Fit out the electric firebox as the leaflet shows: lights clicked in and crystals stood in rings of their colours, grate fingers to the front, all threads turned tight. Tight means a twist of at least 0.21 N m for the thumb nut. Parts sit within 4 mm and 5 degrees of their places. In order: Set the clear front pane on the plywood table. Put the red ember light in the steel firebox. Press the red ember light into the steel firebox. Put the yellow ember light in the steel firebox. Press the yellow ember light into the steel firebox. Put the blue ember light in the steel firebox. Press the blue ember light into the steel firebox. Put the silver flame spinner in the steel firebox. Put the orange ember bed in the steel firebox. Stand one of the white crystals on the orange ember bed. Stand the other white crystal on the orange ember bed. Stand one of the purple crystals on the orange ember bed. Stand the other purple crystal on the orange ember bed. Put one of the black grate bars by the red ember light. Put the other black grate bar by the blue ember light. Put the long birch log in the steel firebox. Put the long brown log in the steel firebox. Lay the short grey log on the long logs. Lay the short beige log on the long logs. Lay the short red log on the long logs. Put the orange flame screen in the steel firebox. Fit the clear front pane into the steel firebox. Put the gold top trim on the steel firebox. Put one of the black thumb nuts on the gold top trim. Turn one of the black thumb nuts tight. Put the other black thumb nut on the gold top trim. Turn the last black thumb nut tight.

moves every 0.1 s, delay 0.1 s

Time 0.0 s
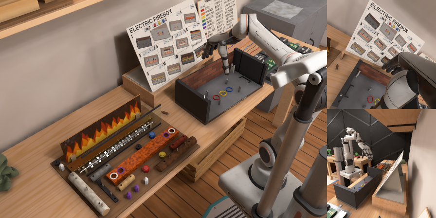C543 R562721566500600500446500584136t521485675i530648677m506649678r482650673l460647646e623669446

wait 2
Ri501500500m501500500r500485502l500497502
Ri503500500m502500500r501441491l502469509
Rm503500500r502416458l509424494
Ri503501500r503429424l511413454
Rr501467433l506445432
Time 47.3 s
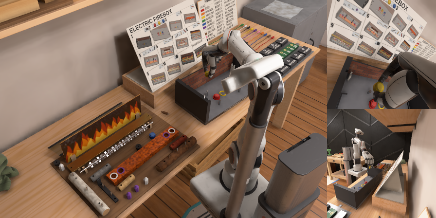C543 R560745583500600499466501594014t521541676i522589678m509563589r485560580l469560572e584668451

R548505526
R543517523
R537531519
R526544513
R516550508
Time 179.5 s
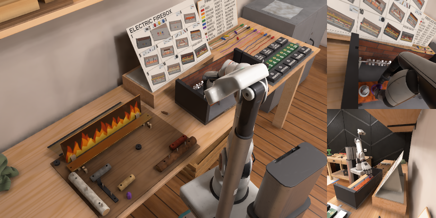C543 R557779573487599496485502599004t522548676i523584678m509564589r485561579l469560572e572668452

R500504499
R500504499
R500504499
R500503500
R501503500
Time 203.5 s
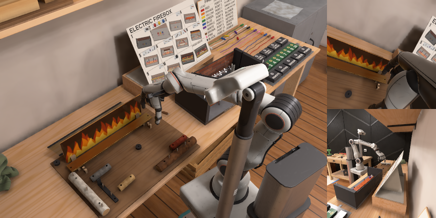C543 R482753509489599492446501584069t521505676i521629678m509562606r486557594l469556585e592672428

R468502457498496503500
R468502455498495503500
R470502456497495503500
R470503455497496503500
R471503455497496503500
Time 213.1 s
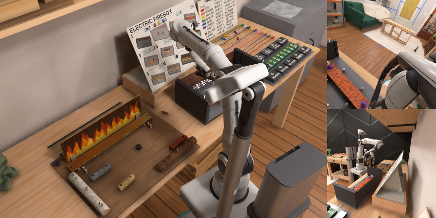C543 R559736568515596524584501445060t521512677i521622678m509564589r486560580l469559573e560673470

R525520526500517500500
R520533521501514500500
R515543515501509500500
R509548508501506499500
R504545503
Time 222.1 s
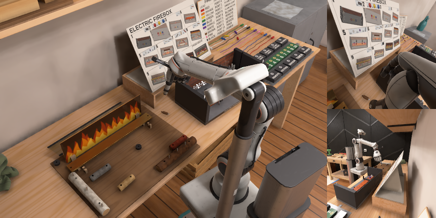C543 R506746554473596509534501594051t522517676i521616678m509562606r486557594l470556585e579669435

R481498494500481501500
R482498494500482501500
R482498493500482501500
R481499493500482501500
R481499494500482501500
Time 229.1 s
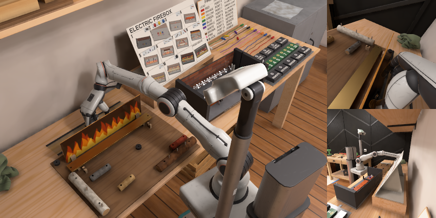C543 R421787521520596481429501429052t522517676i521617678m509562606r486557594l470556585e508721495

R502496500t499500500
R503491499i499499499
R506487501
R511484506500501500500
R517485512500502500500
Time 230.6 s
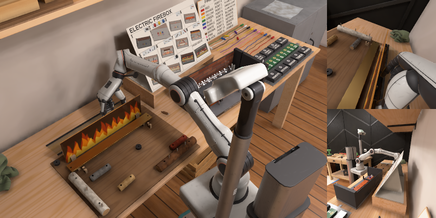C543 R438780536517596478420501440051t521516676i521616678m509562606r486557594l470556585e520709499

R502500500t500505500i500494500
R502503499501501500500t500511500i500489500
R502506499t500512500i500488500
R502506499501500500500t500511500i500489500
R503505499501500501500t500508500i500496500
R503506499501501501500t500502500i500496500
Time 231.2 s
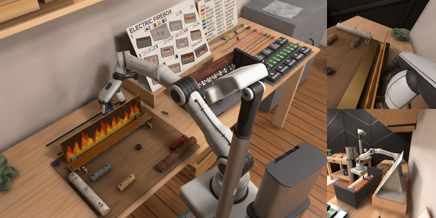C543 R439783536517596479420502440033t521529676i521604678m509562605r486557594l470556585e520708498

R502506500t500503500
R502506500501500500500t501505499i501493499m500500499r500500499l501500499
R502506499t500501500i500500501m499500500r500499500l501500500
R501506499t501506499i501494499m500500499r500500499l500500499
R501507499t501517496i502483496m500500496r500501496l500500497
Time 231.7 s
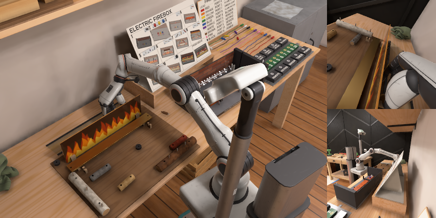C543 R439787536517597481419502441024t522535676i522598677m509562605r486557593l470556584e521707498

R502506499t500499501i499500500m500500501r500501500l500500501
R502504499t499494501r500500502
Rt499493502i499507502r500500503
R501501500t500497501
Ri500501500
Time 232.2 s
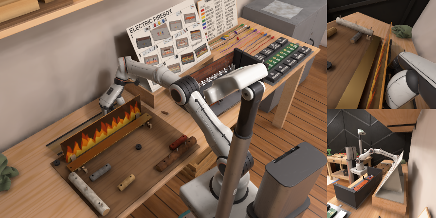C543 R439790536517597480419502441025t521534677i521599678m509562605r486557594l470556585e521707498

Rt500501500
R501498500i500499499
Rt500505500i500497500
Rt500507500i500495500
hold
Rt500506500i500495500
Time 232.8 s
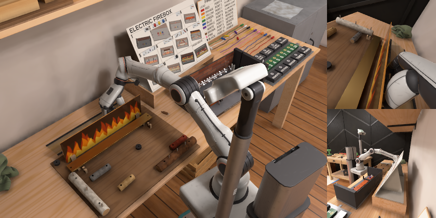C543 R439790536517597481419502441021t521537677i522597678m509562606r486558594l470556585e521707498

Rt500501499i500495500
Rt500504499i500497499l500500499
Rt501510497i501491497m500500497r500500497l500500497
Rt501517496i501486496m500499495r500500496l501500496
Rt502519495i502484496r500500496l501501496
Rt501518495i502484496m500500495r500500496l501501496
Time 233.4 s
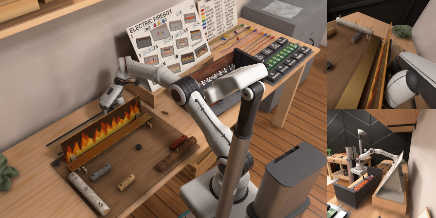C543 R439790536517597481419502441016t521540677i522594678m509562603r486557592l470556583e521707498

Rm500500495r500500496l501501496
Rr500500496
Rm500500496r500501496l500501497
R501497500m500500496r500501496l500501497
R501495500
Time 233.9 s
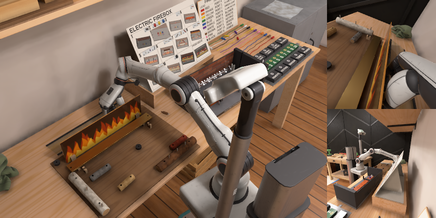C543 R439790536517597481419502441015t521541676i522594678m509561596r486558586l470557577e521707498

R501494499500496500500m500500496r499501496l500501497
R501495499500492500500
R501496499500490500500i502483495m500501497r499501497l500501498
R501496499500490500500m500502498r500502498
R501497498500494500500
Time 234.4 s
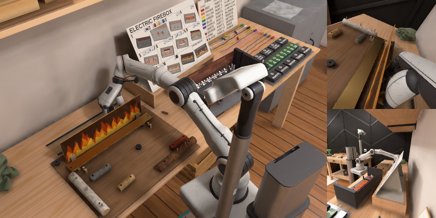C543 R439788536518597483426502433015t521542676i522594678m509562591r486559580l469559573e519711499

hold
R501498499499499500500
R501498500
hold
hold
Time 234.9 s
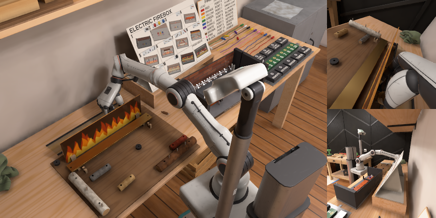C543 R439788536519597484430502429016t521542676i521594678m509564589r486560579l469559572e517713500

hold
hold
R502498500
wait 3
R501491499
R501483499
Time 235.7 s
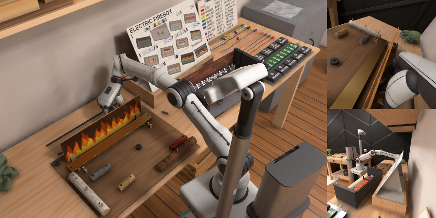C543 R439788536519597483430502429016t521542676i521594678m509564589r486560579l469559572e517713500

R501479500
R502479500
R502474500
R501466499
R501456499
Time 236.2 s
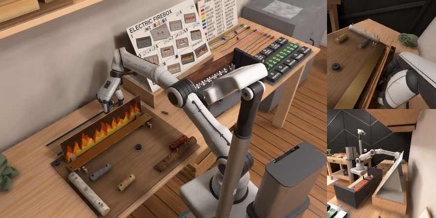C543 R439777536519597484430502429016t521542676i521594678m509564589r486560579l469559572e518712499

R502449500
R507446501500502500500
R513446503499503500500
R523448507499505500500
R532457511499508499500
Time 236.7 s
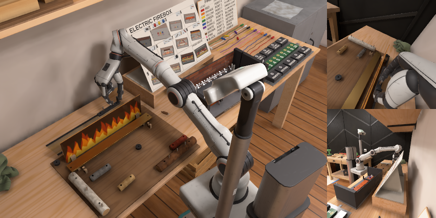C543 R441750537518597484428502430016t521542676i521594678m509564589r486560579l469559572e518714501

R539469513499510499500
R541480513499511499500
R544489515500512499500
R549494518500513500500
R552498519500514500500
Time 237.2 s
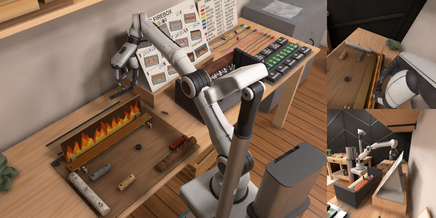C543 R461736545515597480416502446016t521542676i521594678m509564589r486560579l469559572e534696497

R554500520500514500500
R553501519500513500500
R554501520500514499500t501515496i503482495r499501500
R552501519500514499500
R552501520501514499500
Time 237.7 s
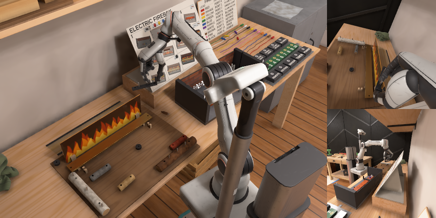C543 R489736556509597476405501470016t521542676i521594678m509564589r486560579l469559572e552683491

R553501520501514499500
R552501519501514500500
R553502520500514500500
R554502520500514499500
R552502519501513499500
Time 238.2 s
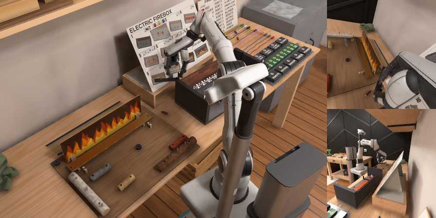C543 R518738567501597474400501498016t521542676i522594678m509564589r485561580l469559572e565679487

R551501518501513499500
R552501519500514499500
R552501519500514499500
R553501519501514499500
R552501518501514499500
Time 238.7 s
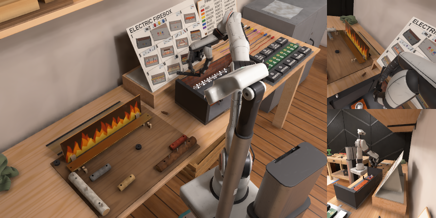C543 R546739578495597474403502525016t521542676i522594678m509564589r485561580l469559572e575680489

R552502519500514499500
R552502519500514499500
R551502518501514499500
R551501518501514499500
R551505518501514499500
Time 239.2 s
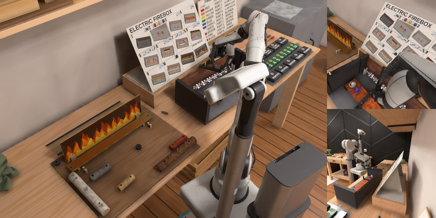C543 R574741589488596476414502550016t521542676i522594678m509564589r485561580l469559572e585684493

R550510518501514499500
R548517517501513499500
R543526516501511499500
R534536513501510499500
R524543509501507499500
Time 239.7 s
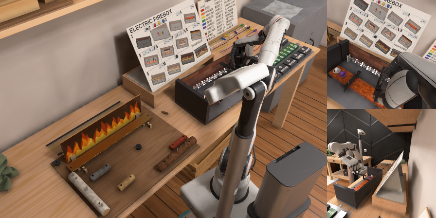C543 R601749600483596480429503570016t521542676i522594678m509564589r485561580l469559572e596692499

R514542505501504499500
R506534502502502499500
R501526500502501499500
R499523499
R499516500
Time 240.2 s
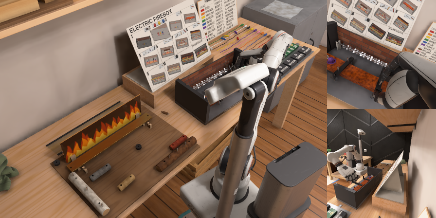C543 R609769603482597481435503576016t521542676i522594678m509564589r485561580l469559572e600695501

hold
R499499499
hold
hold
hold
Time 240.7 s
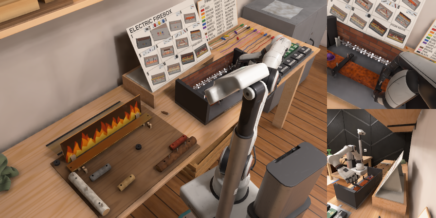C543 R609774603483597482435503576016t521542676i522594678m509564589r485561580l469559572e600695502

hold
R498498499
hold
R498499499
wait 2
R500498498501500501500
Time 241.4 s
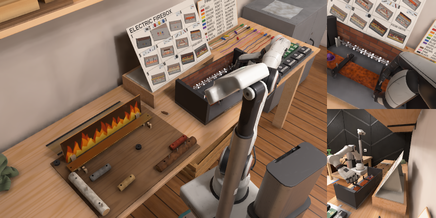C543 R608774603483597482435503576016t521542676i522594678m509564589r485561580l469559572e599695502

R501500498501501502500
R501502498501501502500
R501503498502501502500
R501503497502501502500
R501503497
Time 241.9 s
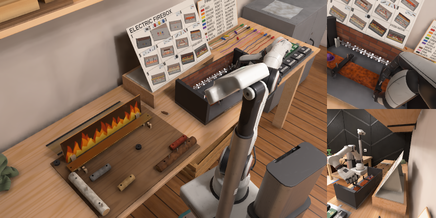C543 R608775603480597484436499577016t521542676i522594678m509564589r485561580l469559572e600695501

R500503499501501501500
R500502499
R500502499
R499503499
R499503499
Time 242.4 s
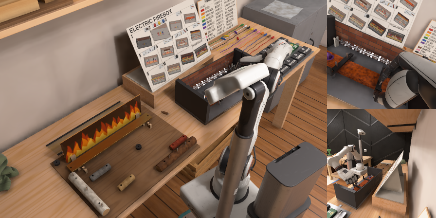C543 R609778603478596485437498577016t521542676i522594678m509564589r485561580l469559572e601695501

R500502499
R500501499
R500501499
hold
hold
